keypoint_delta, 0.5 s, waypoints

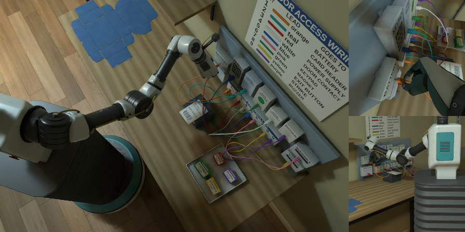R 138 1051 641, 30 81 50, 44 34 -83, 2, tips 12 34 124, 16 58 126, 7 44 69, -10 41 61, -21 40 55. Base. Camera 1216, -4 93 36, 100 5 0

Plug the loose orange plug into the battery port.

R497500507510502492503499498t505528488i505475489m500500495r500501497l500501498 B500500500
